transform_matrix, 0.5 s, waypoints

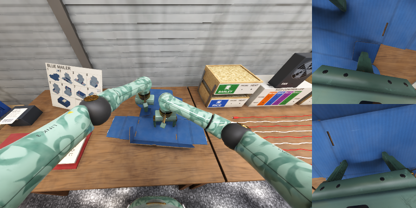R 503 -51 15, 3 0 -100, -1 100 0, 103. L 610 68 33, 0 0 -100, 8 100 0, 0. Base. Head 0 46. Camera 148 0 567, 70 0 -72, 0 -100 0
right matrix: -1.000 -0.009 0.029 0.503 -0.009 1.000 -0.001 -0.051 -0.029 -0.001 -1.000 0.015; gripper: 0.103
left matrix: -0.997 0.077 -0.004 0.610 0.077 0.997 -0.003 0.068 0.004 -0.003 -1.000 0.033; gripper: 0.000
base: 0.000 0.000 0.000
head: 0.001 0.802

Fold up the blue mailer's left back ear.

right matrix: -0.999 -0.019 0.027 0.501 -0.019 1.000 -0.009 -0.053 -0.027 -0.009 -1.000 0.004; gripper: 0.104
left matrix: -0.997 0.079 -0.001 0.609 0.079 0.997 -0.004 0.136 0.001 -0.004 -1.000 0.089
